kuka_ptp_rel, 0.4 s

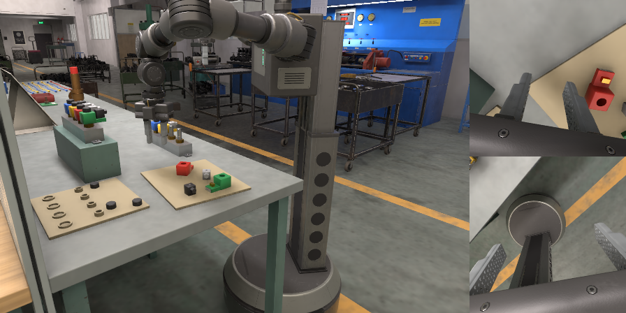R joints 127 34 -85 142 -78 38 -156, 334 -193 1163, 0 0 -100, 0 -100 0, 110. L joints 104 34 -116 105 -69 6 47, 513 264 949, 0 -1 -100, -93 37 0, 40. Torso joints 761. Base. Camera 394 1306 1253, -12 -94 -33, -99 13 0

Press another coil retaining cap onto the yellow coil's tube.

R: PTP_REL {A1 0.22, A2 0.01, A3 0.08, A4 -0.17, A5 -0.07, A6 0.29, A7 -0.14}
L: PTP_REL {A1 0.41, A2 9.49, A3 -3.90, A4 -6.47, A5 0.80, A6 0.37, A7 -4.13}
SET_torso({t1 -1.7})
